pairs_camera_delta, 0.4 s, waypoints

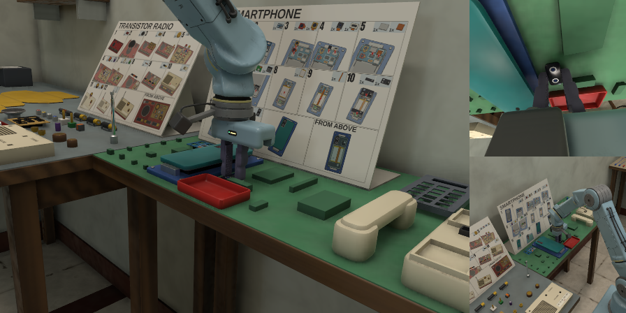R -10 21 669, -5 96 28, 72 22 -66, 20. Camera 222, 4 -96 -28

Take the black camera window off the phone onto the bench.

position x=+0 y=+3 z=+1 rotation rx=+0.0 ry=+0.0 rz=-0.1 grip=-6
